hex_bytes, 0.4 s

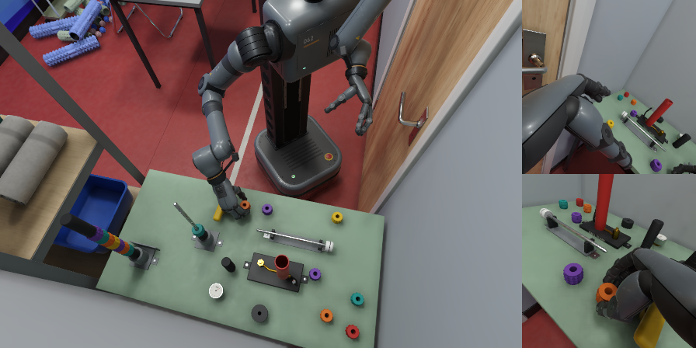R -139 1020 398, 42 90 4, 9 0 -100, 31, tips 17 23 123, 26 71 124, 6 71 124, -13 40 63. L 191 787 575, -61 50 -62, -70 3 71, 96, tips 17 13 122, 29 -106 123, 6 -107 125, -18 -107 121. Base. Camera 1051, -7 89 45, 100 8 0

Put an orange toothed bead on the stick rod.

8BE8224F97A2800908D518008008008008008008008008007FF8007DC800800800800800800000800800800800800800800800800800800800800800800
